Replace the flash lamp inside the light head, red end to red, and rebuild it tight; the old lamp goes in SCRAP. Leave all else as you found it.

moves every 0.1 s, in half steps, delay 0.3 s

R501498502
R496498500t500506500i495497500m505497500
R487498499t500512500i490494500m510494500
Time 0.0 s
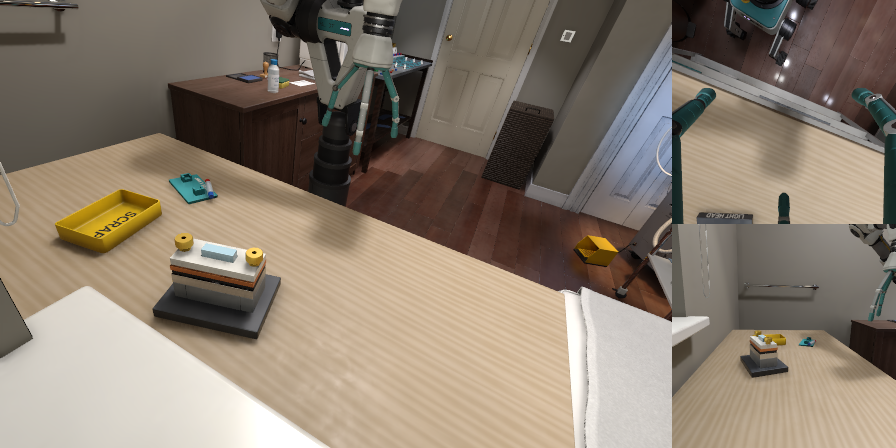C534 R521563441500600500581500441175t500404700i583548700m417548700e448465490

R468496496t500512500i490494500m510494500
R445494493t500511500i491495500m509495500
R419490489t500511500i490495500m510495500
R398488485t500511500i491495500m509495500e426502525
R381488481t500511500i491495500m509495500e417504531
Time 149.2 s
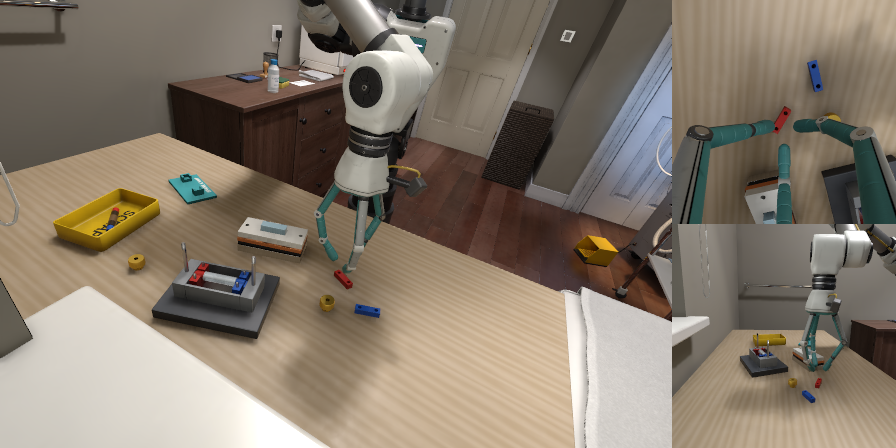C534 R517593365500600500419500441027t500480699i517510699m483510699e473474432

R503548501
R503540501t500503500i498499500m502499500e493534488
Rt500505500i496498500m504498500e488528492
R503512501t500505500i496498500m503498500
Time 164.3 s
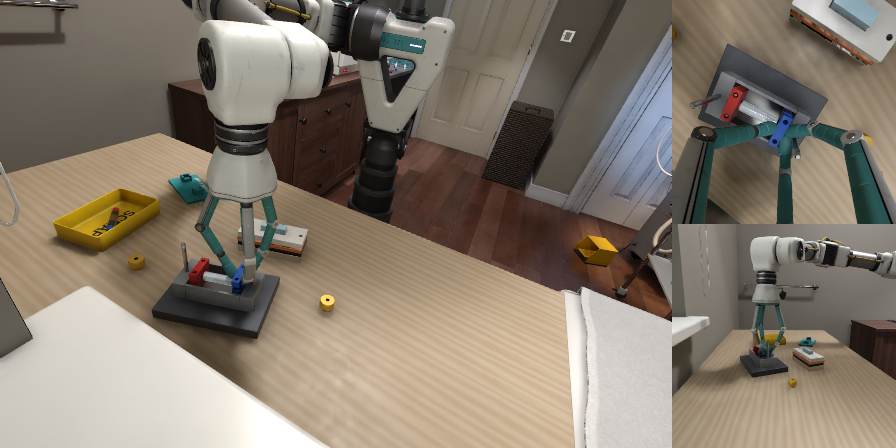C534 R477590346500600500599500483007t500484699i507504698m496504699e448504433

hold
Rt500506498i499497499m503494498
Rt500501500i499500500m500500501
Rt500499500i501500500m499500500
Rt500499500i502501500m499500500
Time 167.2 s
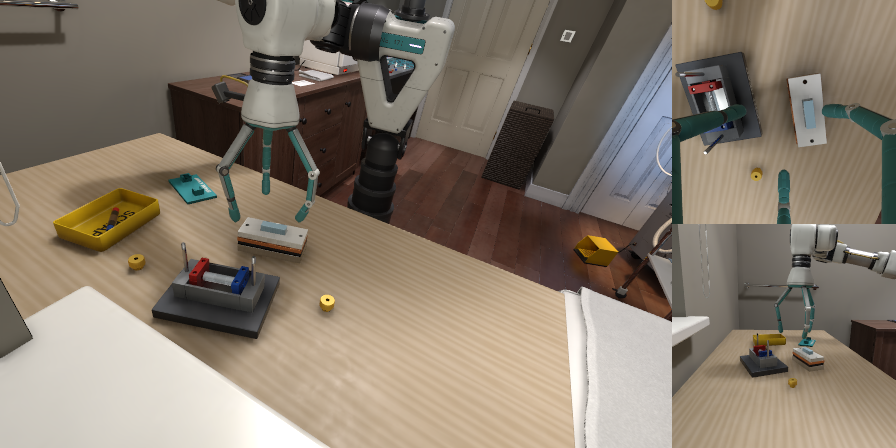C534 R481577376500600499568501573103t500442699i550529700m450529699e429496451

R506528524500450500500
R505516511500474500500
hold
hold
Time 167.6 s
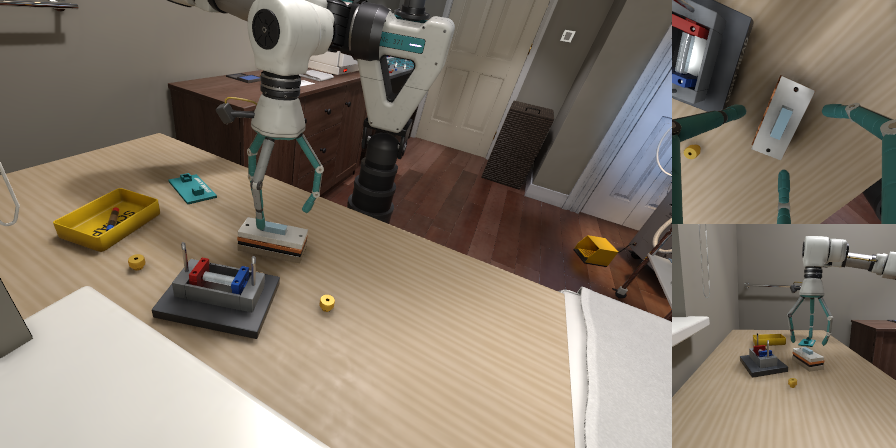C534 R483585386500600499522501597103t500442699i550529700m450529699e424500456

hold
hold
R503508501
R504520498
R504542498503500501500
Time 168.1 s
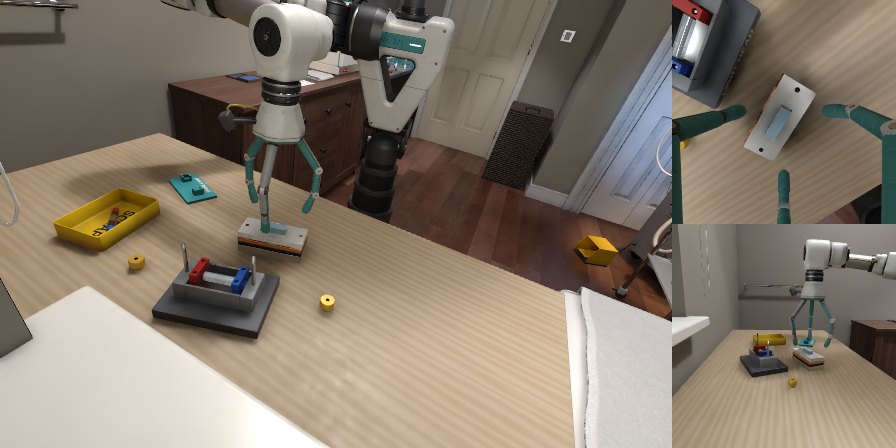C534 R483587387500600499515501599103t500442699i550529700m450529699e423502457

R504560498
R503570501e502532490
R503570503
R503556503
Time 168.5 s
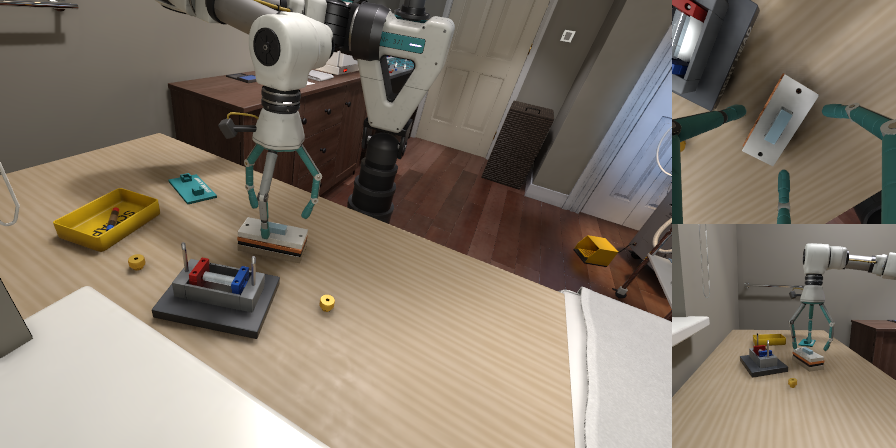C534 R483591387500600500515500599103t500442699i550529700m450529699e423503456

R503540501t500504500i498499500m503498500
R501524502t500506500i496497500m505497500
R501512502
Rt500505500i496498500m505497500
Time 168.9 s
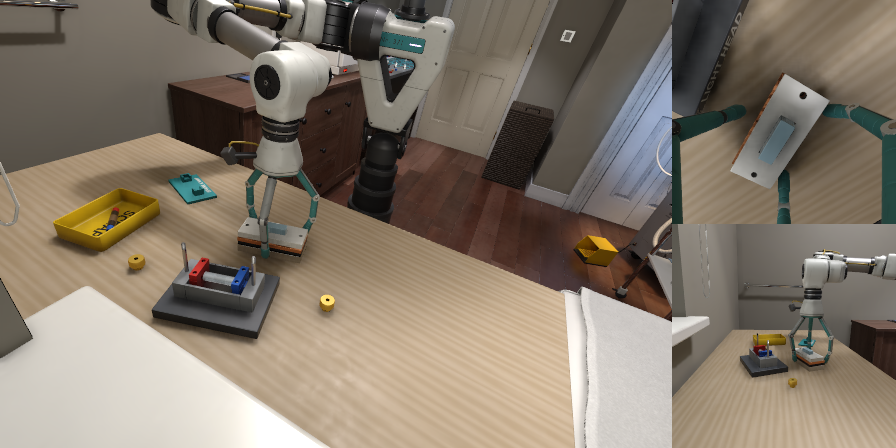C534 R483602387500600501515499599103t500442699i550529700m450529699e424508454

R503500501t500505500i496498500m505497500
Rt500505500i496498500
Rt500505500i496498500m500500501
Rt500505500i496497500m499500500
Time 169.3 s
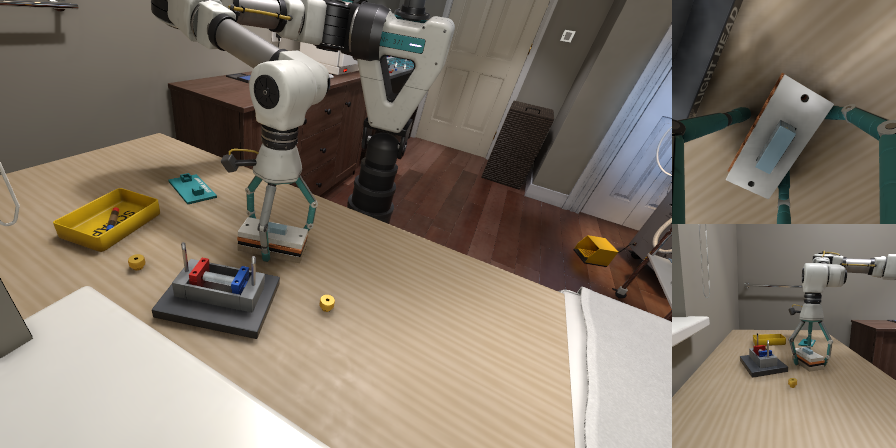C534 R483604387500600501515499599090t500450699i546526699m456525699e424510454

Rt500505500i496497500
Rt500505501i496497500
Rt500499500i496497500
Rt500499500
hold
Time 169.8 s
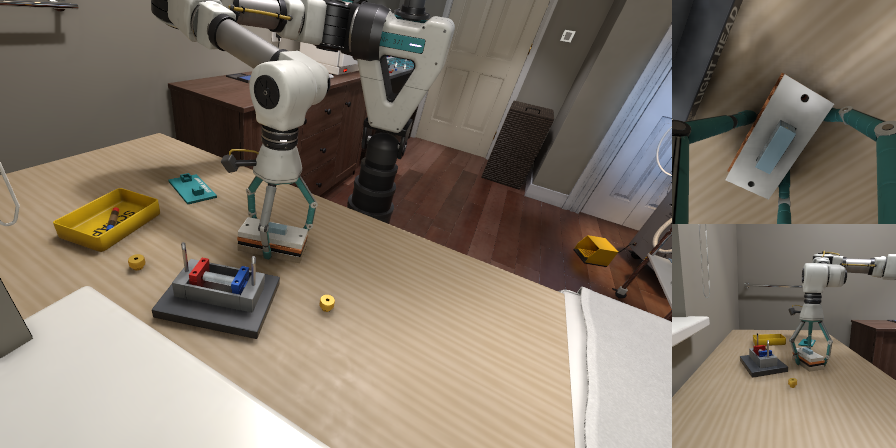C534 R483604387500600501515500599082t500457700i542525700m456526699e424510454

Rt500501500i499498500m501499500
Rt500510499i488492498m512492499
Rt500520496i477485495m524486496
Rt500525494i470480492m530482493
Rt500526494i478481494m521482495
Rt500531494i483477495m515479496
Rt500528494i487476495m511478496
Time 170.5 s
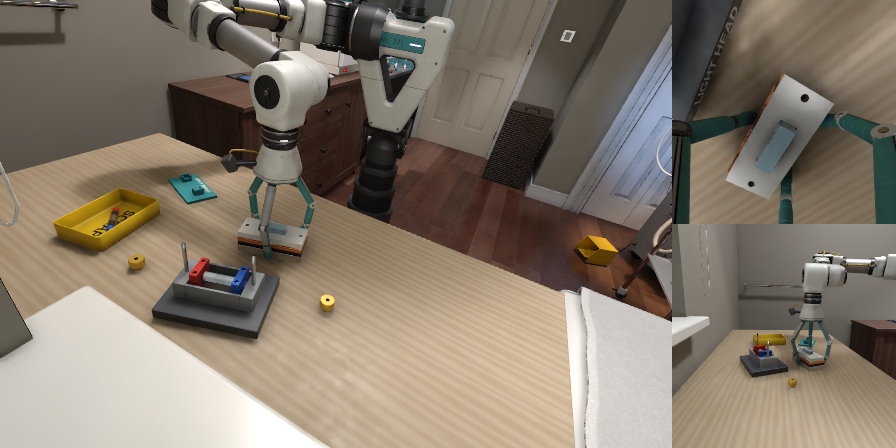C534 R483604387500600501515499599067t500458699i531524698m468524698e424510454

Ri488475495m510477496
hold
Ri489474495m509476496
R502494499i490474495m508476496
R502488499i491474495m507476496
R502478499i492475495m506477496
R502464499i494475495m505478496
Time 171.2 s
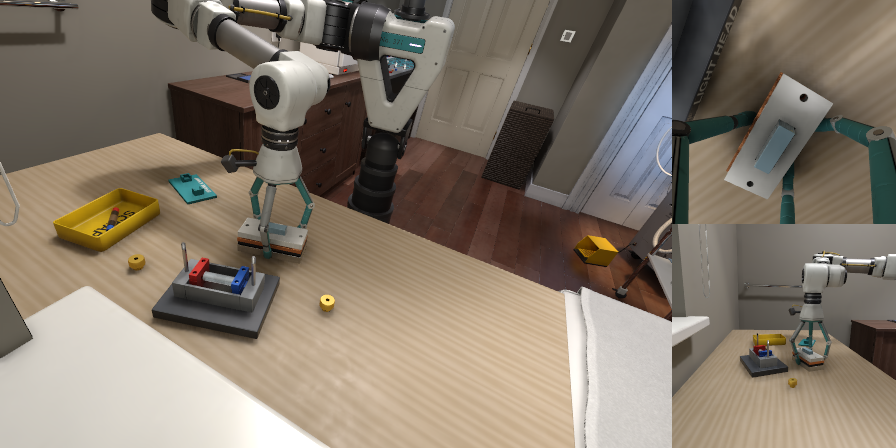C534 R483604387500600501515499599062t500457699i526522698m473521698e424510454

R501446497
R499428492t500532494i495475496m504478496
R496408484
R492398475e505456502
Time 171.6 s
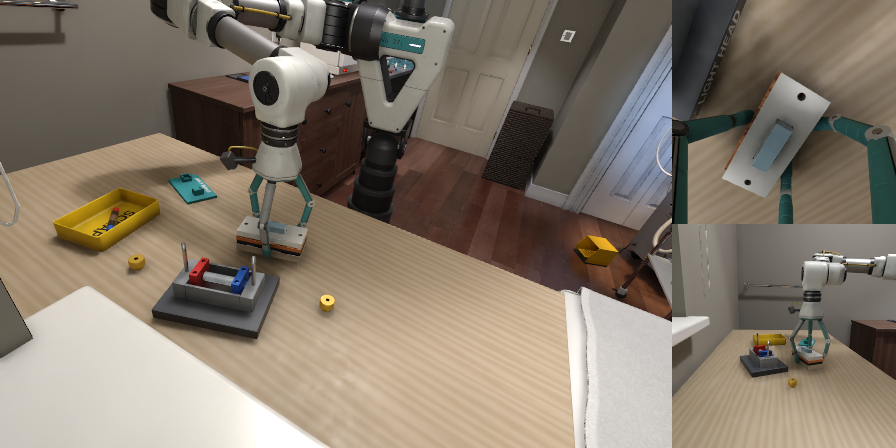C534 R483602387500600501515499599062t500455699i526520698m472519698e424510454

R486394462e513452495
R482398451e519456488
R476406438e523466482
R472418429498498501500e530472472
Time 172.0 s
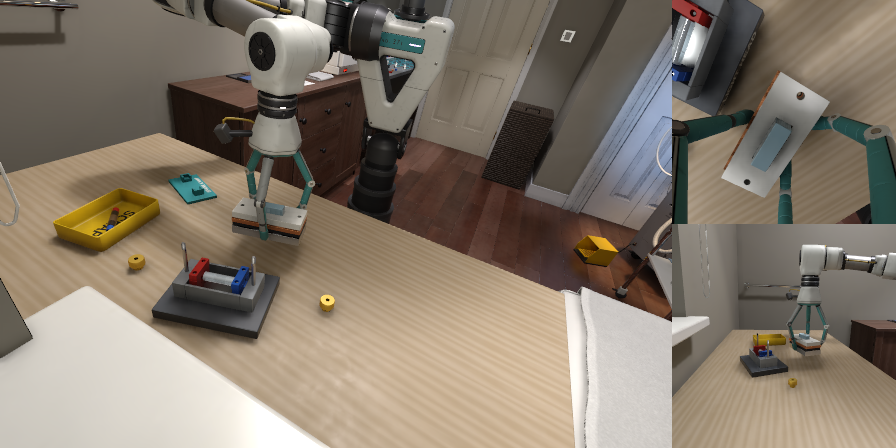C534 R482589384500600501515499599062t500454699i527519698m472519698e424504455

R468430420e532480469
R463444413e539490459
R461458408e545498453
R461476408e550506449
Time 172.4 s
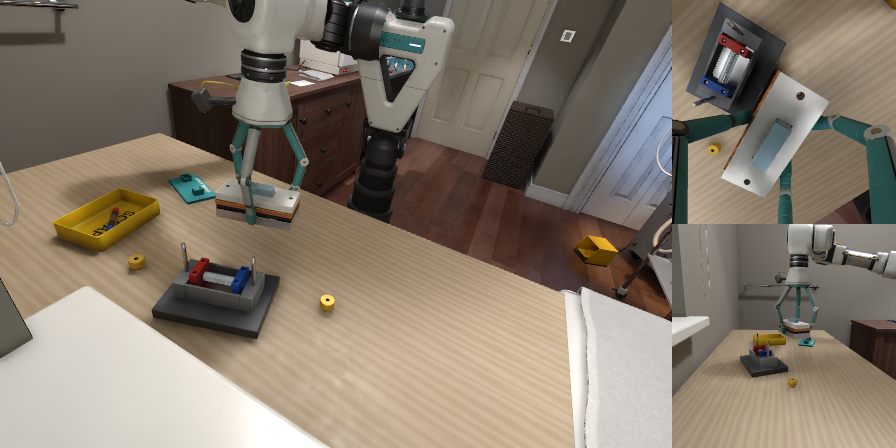C534 R477575374500600501515499599062t500454699i527519698m472519698e428498452

R465496417e548516449
R472512434e539520459
R482522458e527520471
R491522478
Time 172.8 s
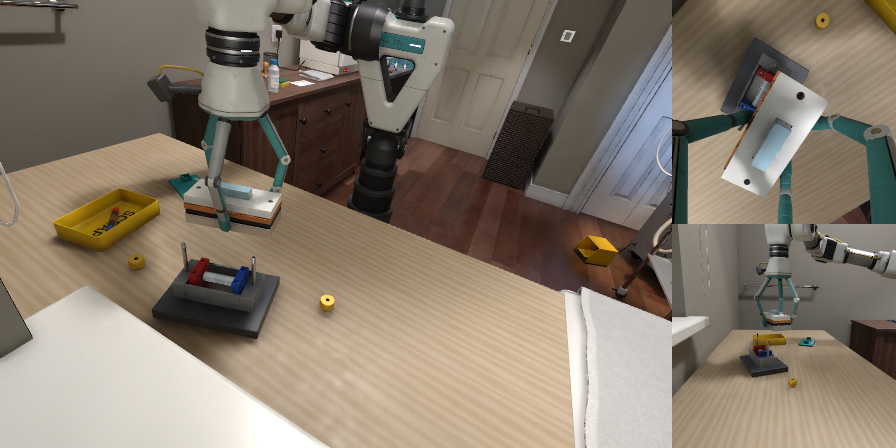C534 R471570359500600501514499599062t500454699i527519698m472518698e435497445

R497514493
hold
hold
hold
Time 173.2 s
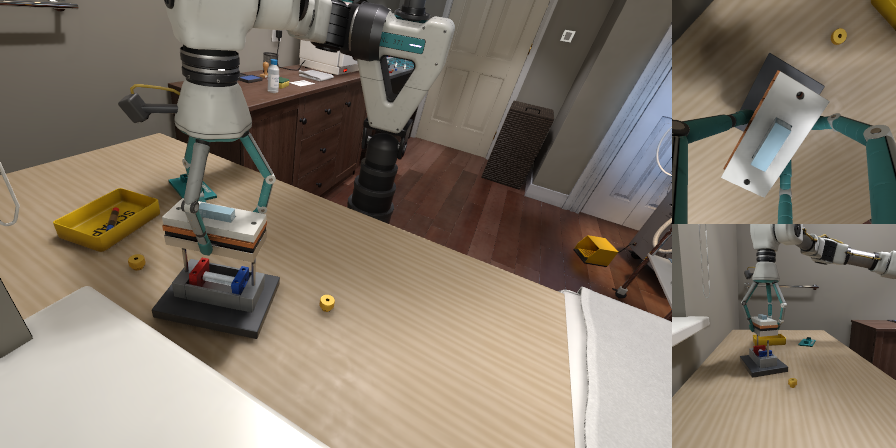C534 R468574351500600501514499599062t500454699i527519698m472518698e441499439

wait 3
Rm503479497
hold
hold
R505494502500498500500
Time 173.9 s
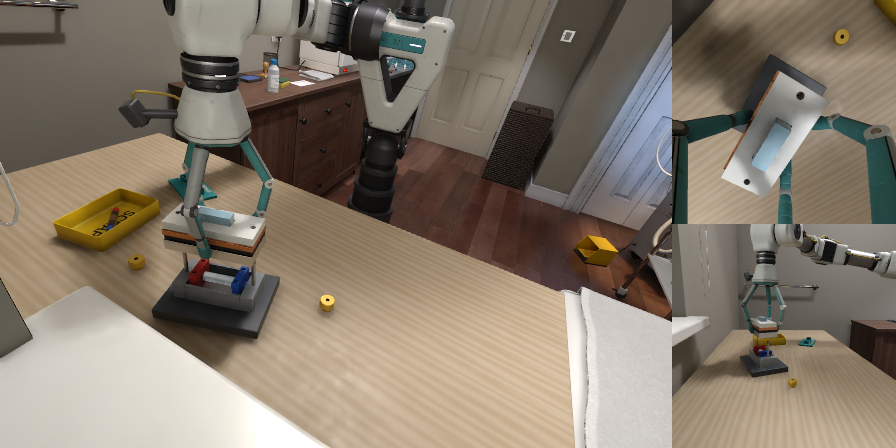C534 R468575351500600500514500599062t500454699i527519698m472518698e440500439

R506498504500496500500
R506504504
R503508503500498500500
R503508503
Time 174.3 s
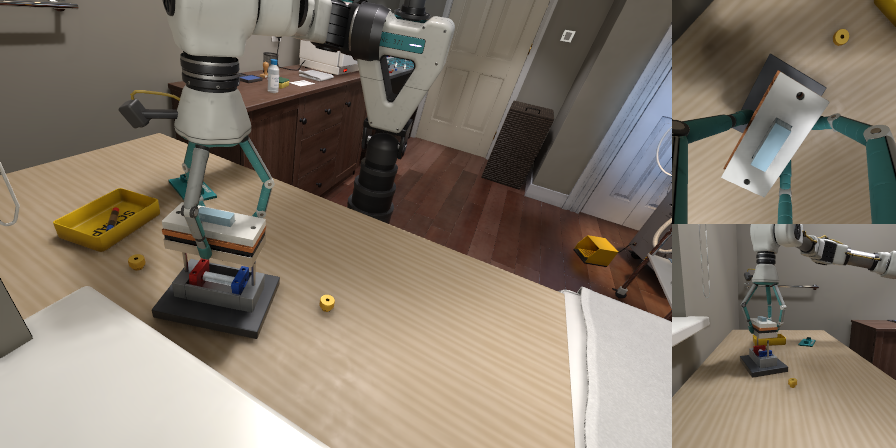C534 R468575351500600501514499599062t500454699i526519698m472518698e440500439

R503506503
R503502503
R503498503
hold
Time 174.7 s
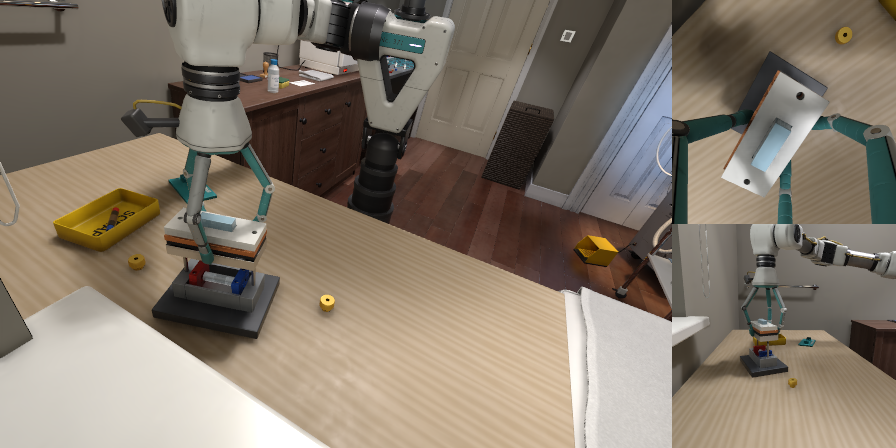C534 R468578351500600501512499599062t500454699i527519698m472518698e440501439

hold
hold
R504494505496500500500
R507498506494500500500
R508500508492500501500
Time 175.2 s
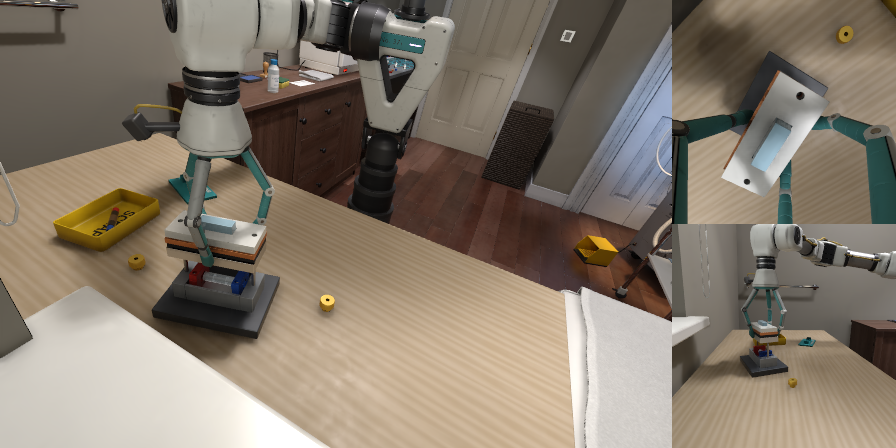C534 R468579351500600501513499599062t500454699i527519698m472518698e440502439

R509500507492500501500
R509502507494500500500
R509502505
R509502505
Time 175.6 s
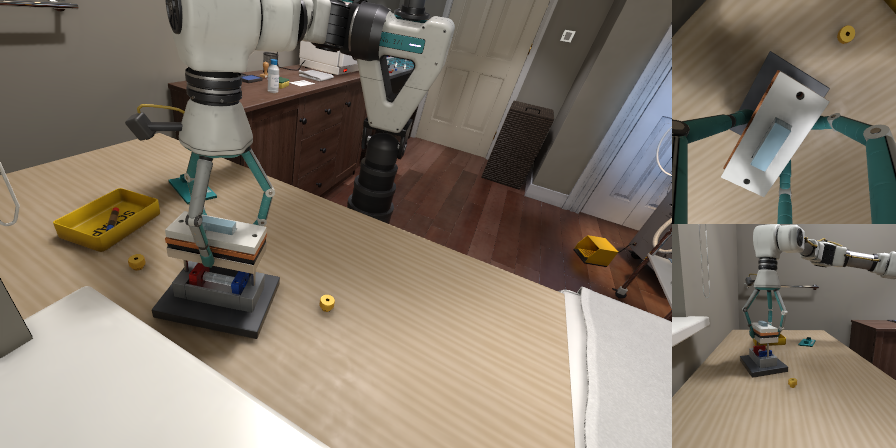C534 R468579352500600498513502599062t500454699i527518698m472518698e439502440

R506500504
R502498506
R500498504
R498498505
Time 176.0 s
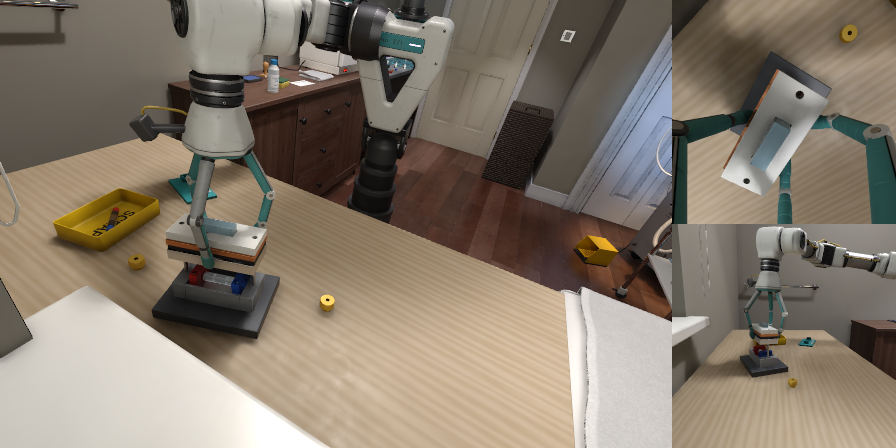C534 R468580352500600496513504599062t500453699i527518698m472518698e437503442

hold
hold
R502498504
R506498504
